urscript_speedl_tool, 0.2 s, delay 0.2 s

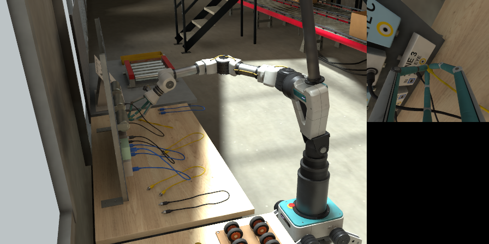R -356 892 1973, -77 61 -18, 60 79 14, 8, tips 0 -8 197, 11 4 199, -11 4 199. Base. Camera 986, -3 43 90, 100 7 0

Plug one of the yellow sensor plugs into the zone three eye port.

speedl(in_tool([0.000, -0.016, 0.032, -0.10, -0.01, 0.01]), a=5)
rq_move(255)
set_thumb([0.000, 0.000, 0.000])
set_index([0.000, 0.000, 0.000])
set_middle([0.000, 0.000, 0.000])
set_base([0.000, 0.000, 0.00])
